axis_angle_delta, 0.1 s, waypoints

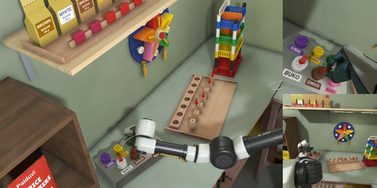R 707 -132 146, 3 -2 -100, 83 -56 4, 0, tips 15 36 124, 16 53 126, 6 45 63, -11 43 56, -22 42 51. Base. Camera 228 701 1250, 33 -69 -65, -93 -35 -10

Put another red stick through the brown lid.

position: 0.0 0.0 -1.1; rotation: -0.37 -0.92 0.13 0.1; thumb: 0.1 1.3 -0.5; index: 0.2 -1.3 -0.5; middle: 0.0 0.0 0.0; ring: 0.0 0.0 0.0; little: 0.0 0.0 0.0
base: 0.0 0.0 0.0
